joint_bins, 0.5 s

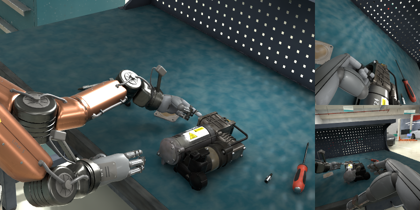R joints 2 27 -11 115 -89 -51 96, 503 -84 177, -4 86 -51, 97 15 18, 81, tips 13 -10 103, 18 89 104, 3 90 105, -11 90 102. L joints -35 106 -99 98 -22 -51 -150, 684 259 83, 89 -41 -17, -29 -84 46, 0, tips 18 -37 67, 14 -43 105, 5 -37 62, -9 -34 55. Torso joints 28. Camera 591 -946 874, -1 84 -54, 99 8 9

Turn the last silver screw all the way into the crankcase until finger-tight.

128 128 128 128 128 128 128 255 128 128 128 128 128 128 128 128 128 128 128 128 127 134 131 131 135 128 126 0 128 128 128 128 129 128 128 128 128 128 128 128 128
